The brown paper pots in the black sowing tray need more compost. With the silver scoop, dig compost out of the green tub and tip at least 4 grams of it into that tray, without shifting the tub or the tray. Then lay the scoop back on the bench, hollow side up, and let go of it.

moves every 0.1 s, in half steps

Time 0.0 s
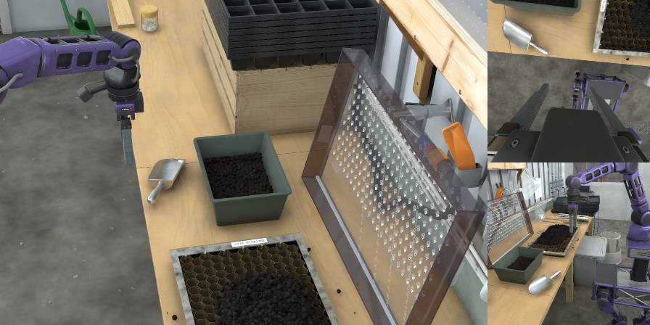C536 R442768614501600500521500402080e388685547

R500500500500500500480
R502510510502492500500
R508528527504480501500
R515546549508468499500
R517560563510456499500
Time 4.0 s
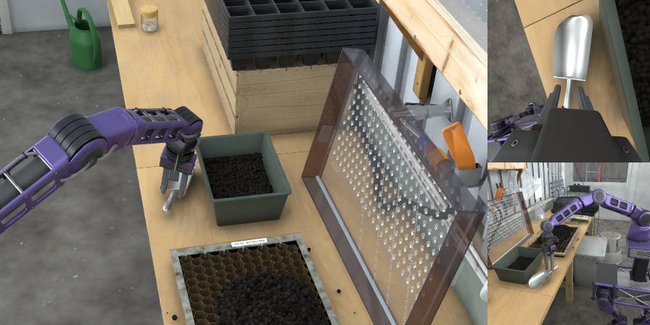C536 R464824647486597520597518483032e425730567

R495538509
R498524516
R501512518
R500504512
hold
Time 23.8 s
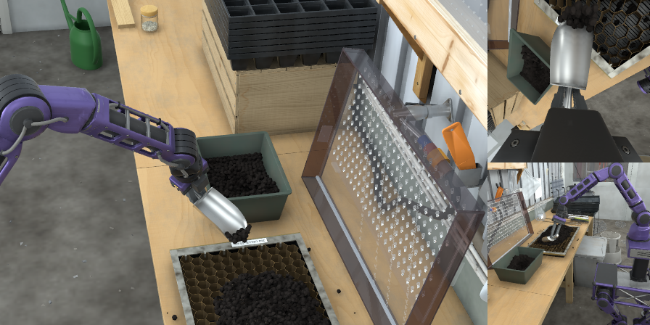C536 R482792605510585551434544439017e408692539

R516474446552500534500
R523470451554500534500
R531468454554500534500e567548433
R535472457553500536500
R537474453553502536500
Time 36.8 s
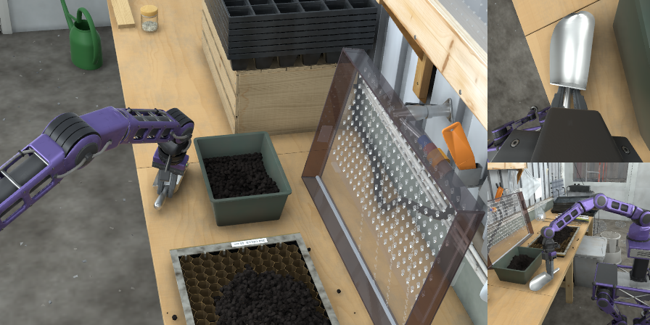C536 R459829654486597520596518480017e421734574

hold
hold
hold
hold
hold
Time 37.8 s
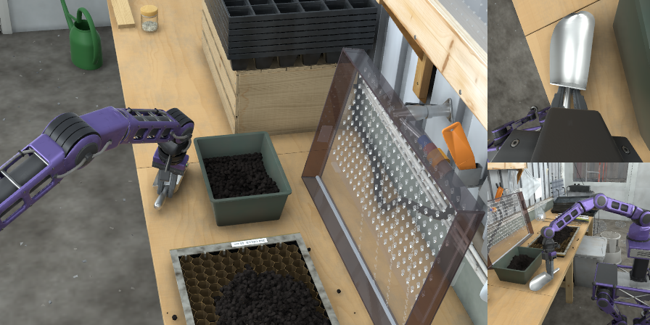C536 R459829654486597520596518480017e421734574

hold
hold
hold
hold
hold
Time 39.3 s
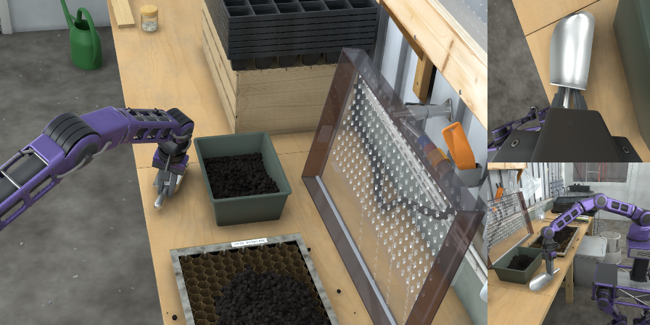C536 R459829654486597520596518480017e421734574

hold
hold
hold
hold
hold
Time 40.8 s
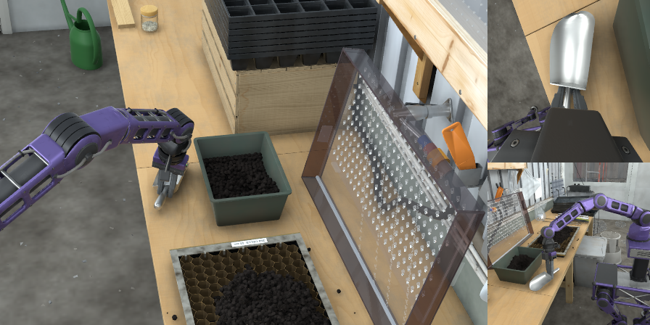C536 R459829654486597520596518480017e421734574

hold
hold
hold
hold
hold
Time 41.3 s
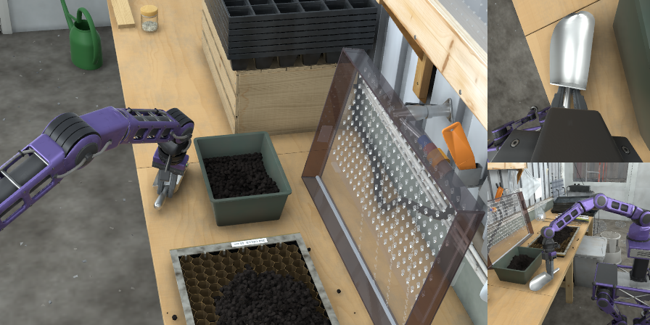C536 R459829654486597520596518480017e421734574

hold
hold
hold
hold
hold
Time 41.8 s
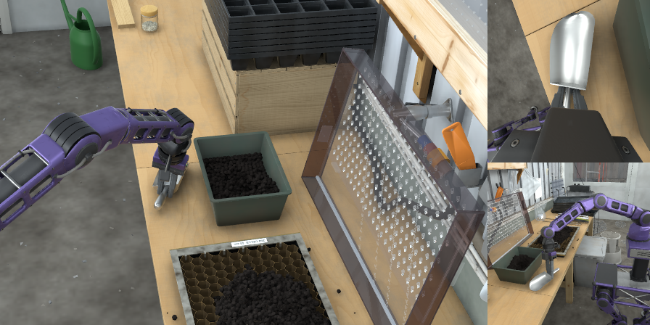C536 R459829654486597520596518480017e421734574

hold
hold
hold
hold
hold
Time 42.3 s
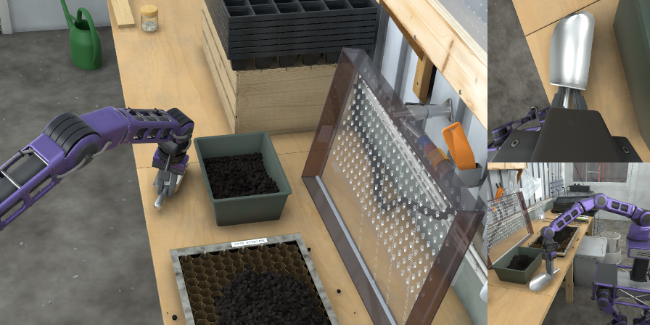C536 R459829654486597520596518480017e421734574

hold
hold
hold
hold
hold
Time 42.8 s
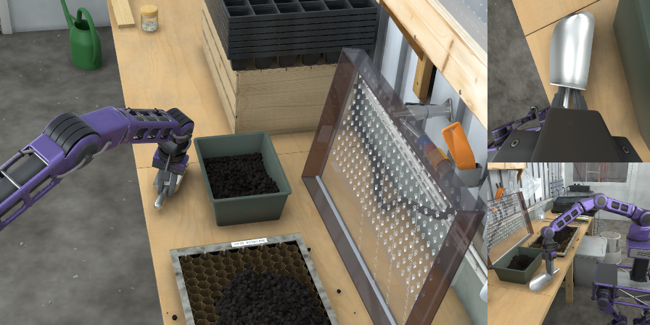C536 R459829654486597520596518480017e421734574

hold
hold
hold
hold
hold
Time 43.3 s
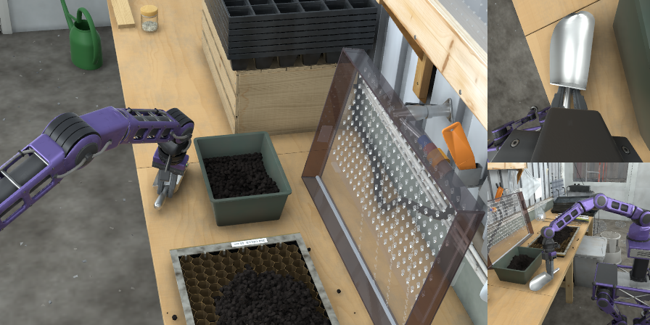C536 R459829654486597520596518480017e421734574

hold
hold
hold
hold
hold
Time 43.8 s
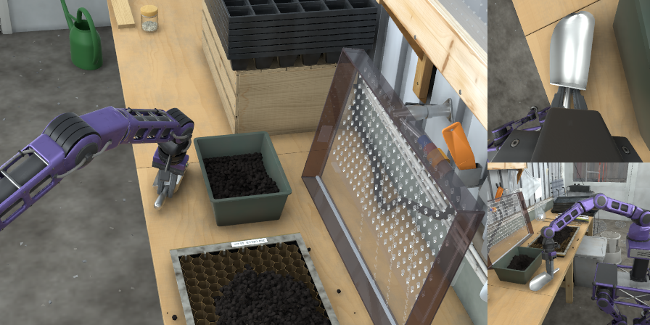C536 R459829654486597520596518480017e421734574

hold
hold
hold
hold
hold
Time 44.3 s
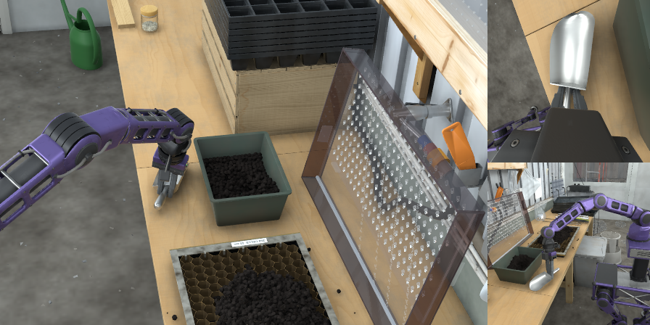C536 R459829654486597520596518480017e421734574

hold
hold
hold
hold
hold
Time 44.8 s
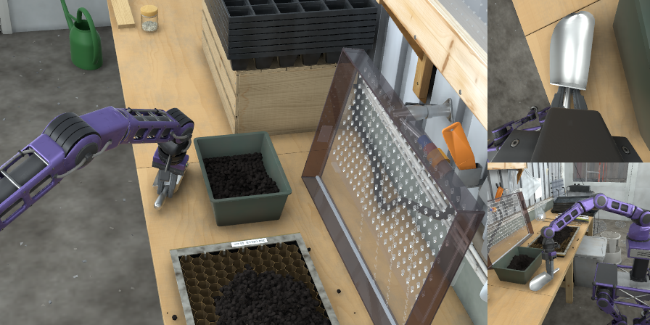C536 R459829654486597520596518480017e421734574

hold
hold
hold
hold
hold
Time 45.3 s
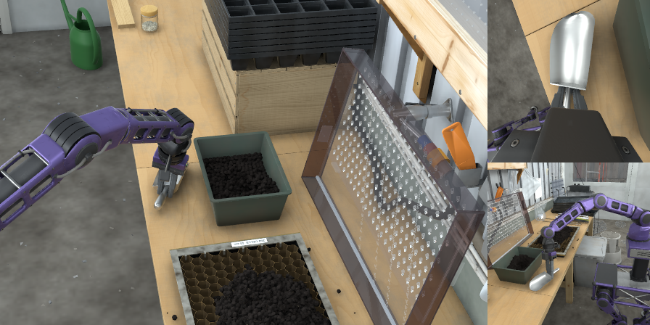C536 R459829654486597520596518480017e421734574

hold
hold
R500500500500500500523
hold
hold
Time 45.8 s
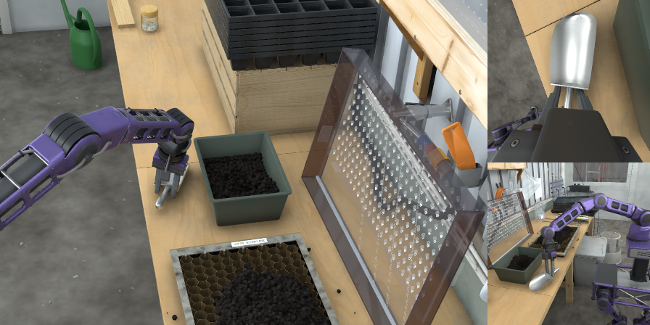C536 R459829654486597520596518480031e421734574

hold
hold
hold
R501488496
R499462490
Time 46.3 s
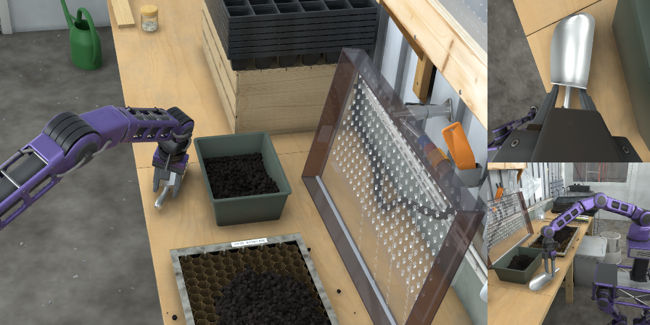C536 R459827653486597520596518480040e421733574

R494438483500500500540
R487426476
R472422468
R454418457
R448424456
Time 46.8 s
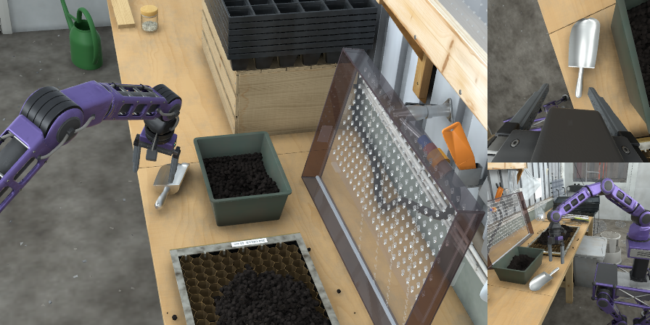C536 R451806644487597521596517480080e415714565

R455442465
R471464477
R487484490
hold
R500502500
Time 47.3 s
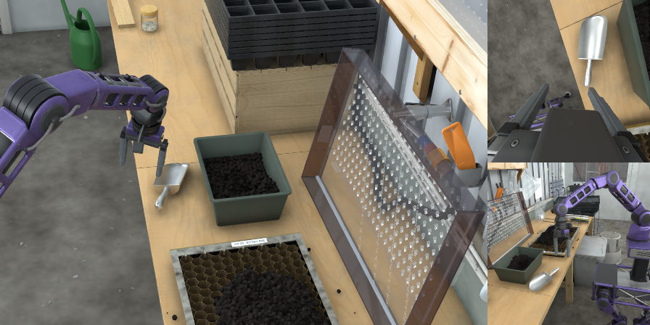C536 R446799640487597520596518480080e410704559

R500500500
hold
hold
hold
hold
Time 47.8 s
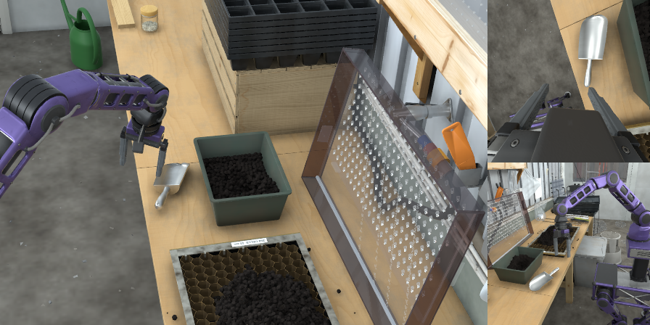C536 R446799640486597520596518480080e410704559

hold
hold
hold
hold
hold
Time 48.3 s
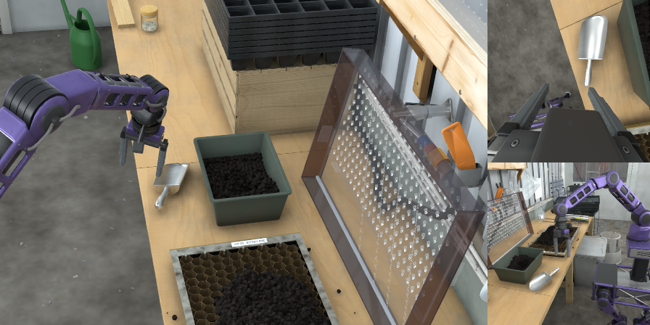C536 R446799640486597520596518480080e410704559

hold
hold
hold
hold
hold
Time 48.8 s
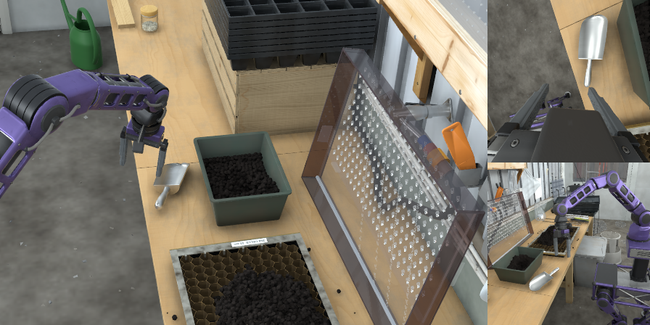C536 R446799640486597520596518480080e410704559

hold
hold
hold
hold
hold
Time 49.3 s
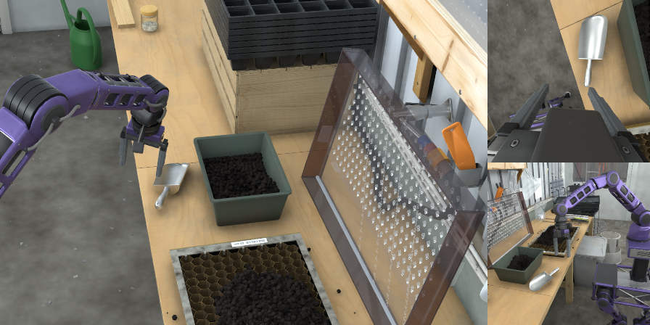C536 R446799640486597520596518480080e410704559

done
